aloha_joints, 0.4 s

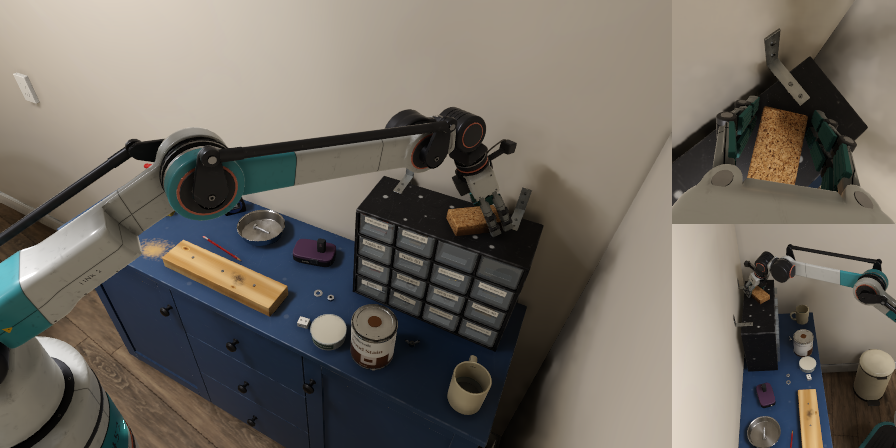R joints -11 65 97 -9 63 -160, 998 151 328, 47 -6 -88, -12 -99 0, 77. Torso joints 223. Camera 449 -493 974, 21 72 -66, 96 -28 0
[-0.192, 1.143, 1.696, -0.162, 1.101, -2.795, 0.64, 0.223]

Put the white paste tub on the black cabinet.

[-0.193, 1.117, 1.696, -0.162, 1.101, -2.794, 0.64, 0.223]
